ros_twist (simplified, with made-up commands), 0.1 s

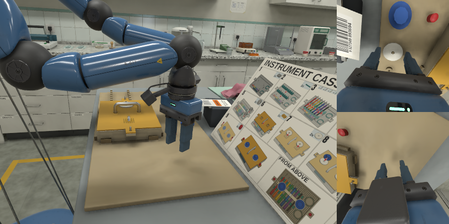R 548 -250 69, 0 0 -100, 50 -87 0, 38. L 648 52 41, 0 -3 -100, -100 0 0, 65. Base. Camera 395 -731 355, 23 90 -38, 97 -23 6

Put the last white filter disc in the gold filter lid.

right_twist: {linear: {x: 0.000, y: 0.000, z: 0.000}, angular: {x: 0.00, y: 0.00, z: 0.00}}
right_gripper: {position: 0.038}
left_twist: {linear: {x: -0.003, y: 0.003, z: -0.022}, angular: {x: 0.00, y: 0.00, z: 0.00}}
left_gripper: {position: 0.065}
cmd_vel: {linear: {x: 0.000, y: 0.000}, angular: {z: 0.00}}
